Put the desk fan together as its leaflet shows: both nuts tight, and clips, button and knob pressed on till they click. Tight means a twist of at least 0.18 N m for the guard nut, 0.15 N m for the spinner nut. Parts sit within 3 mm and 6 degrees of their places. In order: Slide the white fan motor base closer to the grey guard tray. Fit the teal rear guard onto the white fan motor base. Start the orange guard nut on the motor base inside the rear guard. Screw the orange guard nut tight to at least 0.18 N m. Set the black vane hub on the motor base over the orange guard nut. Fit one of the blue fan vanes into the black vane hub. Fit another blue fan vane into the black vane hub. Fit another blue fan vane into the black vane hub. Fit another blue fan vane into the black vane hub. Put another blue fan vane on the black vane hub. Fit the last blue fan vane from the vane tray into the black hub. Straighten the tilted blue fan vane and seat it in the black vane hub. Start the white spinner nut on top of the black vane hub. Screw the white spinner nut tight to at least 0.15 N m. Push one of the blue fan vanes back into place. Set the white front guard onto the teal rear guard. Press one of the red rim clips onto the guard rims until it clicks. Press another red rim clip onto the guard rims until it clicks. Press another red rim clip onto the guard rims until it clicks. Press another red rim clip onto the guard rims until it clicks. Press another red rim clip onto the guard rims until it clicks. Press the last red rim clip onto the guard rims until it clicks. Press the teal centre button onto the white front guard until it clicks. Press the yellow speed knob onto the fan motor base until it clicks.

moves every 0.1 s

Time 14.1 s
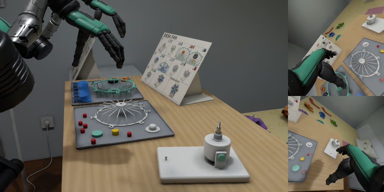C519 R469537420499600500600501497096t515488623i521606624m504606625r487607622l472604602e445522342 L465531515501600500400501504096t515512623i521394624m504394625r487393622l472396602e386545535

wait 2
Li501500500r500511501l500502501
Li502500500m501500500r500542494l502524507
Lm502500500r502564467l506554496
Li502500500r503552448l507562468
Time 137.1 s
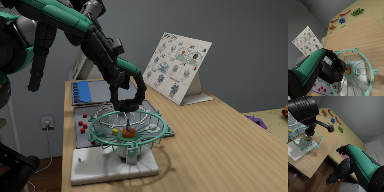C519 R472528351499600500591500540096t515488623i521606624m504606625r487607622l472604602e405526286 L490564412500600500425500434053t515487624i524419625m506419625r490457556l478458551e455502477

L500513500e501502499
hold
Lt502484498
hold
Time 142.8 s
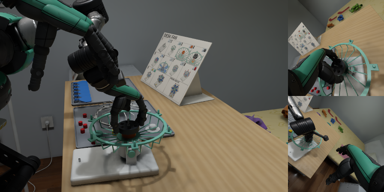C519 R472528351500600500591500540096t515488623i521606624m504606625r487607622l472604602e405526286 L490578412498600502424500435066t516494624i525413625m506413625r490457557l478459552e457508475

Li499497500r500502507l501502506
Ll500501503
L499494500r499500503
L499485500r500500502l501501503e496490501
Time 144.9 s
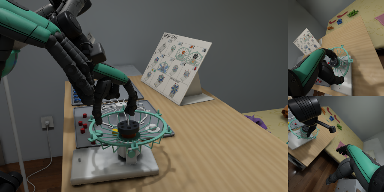C519 R466528329500600500592500540096t515488623i521606624m504606625r487607622l472604602e399526264 L484560389499600502424500435069t515495624i524411625m506411625r490460566l479461560e447498454

B491463500
B493472500
B496483500
hold
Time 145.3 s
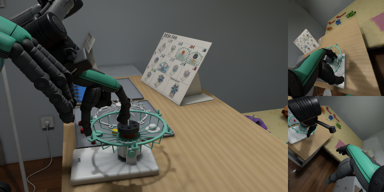C519 R462528316500600501592500540096t515488623i521606624m504606625r487607622l472604602e395526253 L480560376499600502424501435069t515495624i524411625m506411625r490460566l479461560e444498442

hold
hold
hold
hold
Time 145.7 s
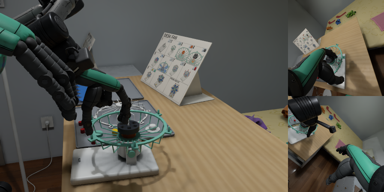C519 R463528318500600500591500540096t515488623i521606624m504606625r487607622l472604602e396526252 L481560377499600502424500435069t515495624i524411625m506411625r490460566l479461560e444498442

hold
hold
hold
Li500499500
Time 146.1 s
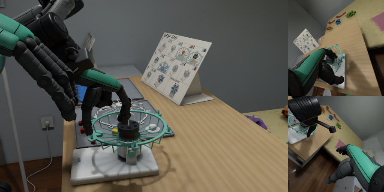C519 R463528318500600500591500540096t515488623i521606624m504606625r487607622l472604602e395526252 L481560377499600502424500435069t515495624i524411625m506411625r490460566l479461560e444498442

Lt499504501i498495501m499512497
Lt499509500i495489500m499530485
Lt500514499i494489499m499540466
Lt501513498i494489498m500532456
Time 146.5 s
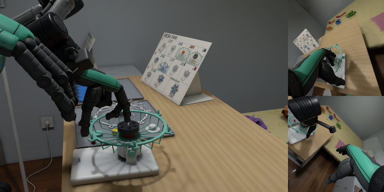C519 R463528318500600500591500540096t515488623i521606624m504606625r487607622l472604602e396526252 L481560377499600502424500435068t515507624i518400625m505447601r490460566l479461560e444498442

Lm501516465
Lt500503499m501505483
Lm501501494
hold
hold
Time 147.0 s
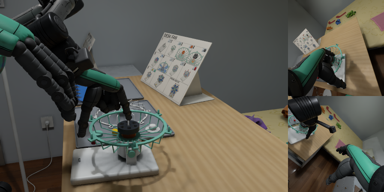C519 R463528318500600500591500540096t515488623i521606624m504606625r487607622l472604602e395526252 L481560377499600502424500435071t515512623i516394624m506457575r490460566l479461560e444498442

hold
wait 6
L498501512500498500500t500494502i499506502
L497503526499496499500t500487502i499512502
L496505543498493499500t500483501i500515501
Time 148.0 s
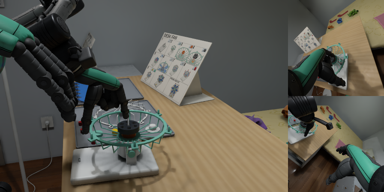C519 R463528317500600501591500540096t515488623i521606624m504606625r487607622l472604602e395526252 L480561384499600501426500432058t515503625i515403626m506457574r490460566l479461560e443498446

L494506555498490498500i500512500e487503546
L493507562499489498500t500491499i500509499e481502550
L493507563499489498500t500489500i500511500e477505551
L493507564499488499500t500486500i500512500e474510550
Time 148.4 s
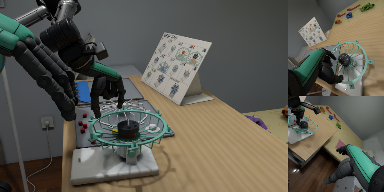C519 R463528318500600501591500540096t515488623i521606624m504606625r487607622l472604602e395526252 L478565409502600498438500422036t515489624i515418625m506457574r490460566l479461560e437500467

L493507564499488498500t500487500i500512500e469512550
L493508564499489498500t500490500i500512500e465516548
L492507564499489498500t500492500i500512500e461519545
L492508564499488498500t500492500i500511500e459523541
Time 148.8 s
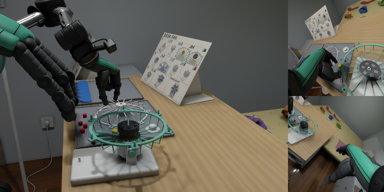C519 R463528318500600500591500540096t515488623i521606624m504606625r487607622l472604602e395526252 L475568436506600495451499413016t515476624i515432626m506457574r490460566l479461560e423507487

L493507564500488498500t500492500i500505500e457526537
L493507564500488498500t500497500i500504500e456528531
L492508564500489498500t500497500e454530526
L490508564500489497500t500498499i500505499l500500499
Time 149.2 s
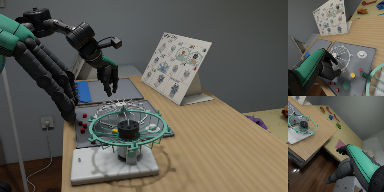C519 R463528318500600501591500540096t515488623i521606624m504606625r487607622l472604602e395526252 L473571462510599495466498406008t515470624i515438626m507457574r490460566l479461560e404518502

L486508563500488497500t500499500i500501500
L480509560500488497500t500498499i500503499
L474509558500488497500t500494499i501506499m500500498r500499498l500500499
L466509554501488497500t500499500i500499500m499500500r500499500l500500501
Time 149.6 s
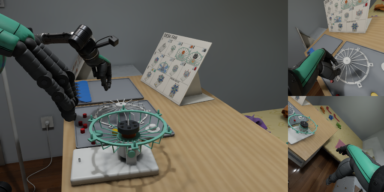C519 R463528318500600500591500540096t515488623i521606624m504606625r487607622l472604602e395526252 L466575484514599495480498402004t515468624i516441625m507457574r490460566l478461559e383535507

L460509551501488498500m500500501
L456510548501488498500i499495501r500500501
L455510547501488498500
L454510546501488497500
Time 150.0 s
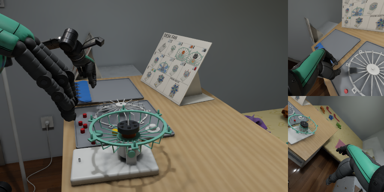C519 R463528318500600500591500540096t515488623i521606624m504606625r487607622l472604602e395526252 L447579507519598498498499400006t515468624i515438625m507456575r490459566l478461560e359549502

L455509546501488497500
L455510546501488498500e459516473
L455510545501489498500e462502475
L456510544501489498500
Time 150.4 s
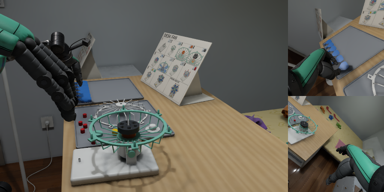C519 R463528318500600500591500540096t515488623i521606624m504606625r487607622l472604602e395526252 L429584526523597502515499401006t515468624i515438625m507456575r490459566l478461560e340555491

L459509541501489498500
L468507532501491498500
L478504522501494499500
L489502511
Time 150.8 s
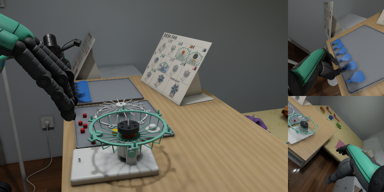C519 R462528318500600500591500540096t515488623i521606624m504606625r487607622l472604602e396526252 L418586538525597505525499403006t515468624i515438625m507456575r490459566l478461560e332554485

L496501504
hold
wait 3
L501499499
hold
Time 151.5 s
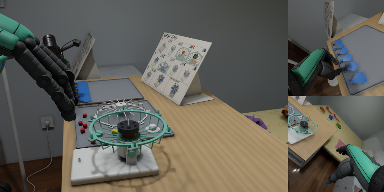C519 R463528318500600500591500540096t515488623i521606624m504606625r487607622l472604602e396526252 L417587539524597506526499403006t515468624i515438625m507456575r490459566l478461560e331554485

hold
hold
L502509500500500499500e498496500
L504519501e499489503
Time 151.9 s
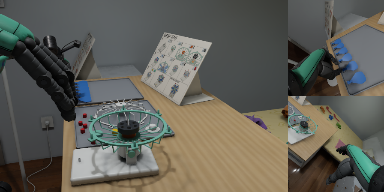C519 R463528318500600500591500540096t515488623i521606624m504606625r487607622l472604602e396526252 L417589539525597506526499403006t515468624i515438625m507456575r490459566l478461560e331554485

L505525501e500486505
L505525502499499500500e502484508
L504522501e502483508
L504517501e502482508
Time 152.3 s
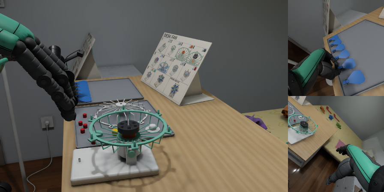C519 R463528318500600500591500540096t515488623i521606624m504606625r487607622l472604602e395526252 L419599540525597505527498404006t515468624i515438625m507456575r490459566l478461560e332547488

L503514500
L503512500
L502507501
hold
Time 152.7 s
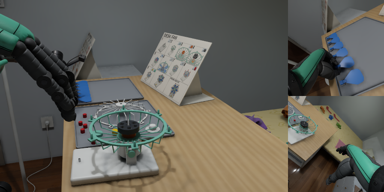C519 R463528318500600500591500540096t515488623i521606624m504606625r487607622l472604602e395526252 L420603540525597505527498404006t515468624i515438625m507456575r490459566l478461560e333545490

hold
Lt500498500i501503500
Lt500496500i501505500
Li501505500
Lt500496501i499500500
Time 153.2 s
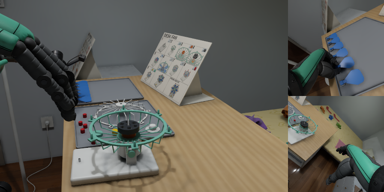C519 R463528318500600500591500540096t515488623i521606624m504606625r487607622l472604602e395526252 L420603540525597505527498404001t515465624i516441626m507456575r490459566l478461560e333545490

Lt500497500
Lt500498500i500499499
Lt500498499i501508498m500500499r500500499l501500499
Lt500498499m500500497r500500497l501500497
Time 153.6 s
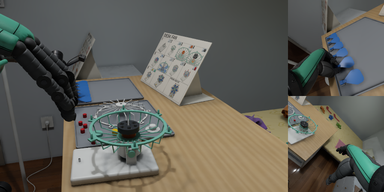C519 R463528318500600500591500540096t515488623i521606624m504606625r487607622l472604602e395526252 L420603540525597505527498404000t515464624i516441625m507456574r490459566l479461560e333545490

hold
Lt500496499i501505499m500500497r500500497l500500497
Lm500500497r500500497l500499498
Lm500500497
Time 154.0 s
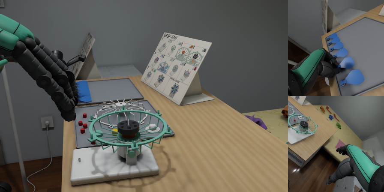C519 R463528318500600500591500540096t515488623i521606624m504606625r487607622l472604602e395526252 L420603540525597505527498404000t515464624i516442626m507456570r490459562l479461556e333545490

Lm500500497r500499498l500499499
hold
L500498500l500500499
L500495500t500495498i500506498
L500485500500502499500t501494498i501507498m500500499r499500499l500500499
